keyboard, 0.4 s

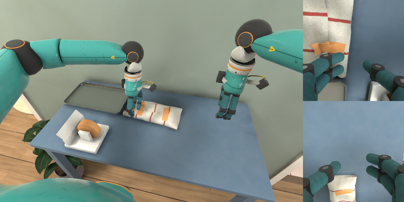R 231 381 362, -1 100 -2, -26 -3 -96, 41, tips 0 -30 145, 12 29 146, -12 29 147. L -70 470 440, -4 99 -11, -22 -12 -97, 30, tips 0 24 145, 12 -23 147, -12 -23 147. Base. Camera 539, 0 69 72, 100 0 0

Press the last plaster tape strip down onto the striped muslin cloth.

L> d9 f17 w17 i1
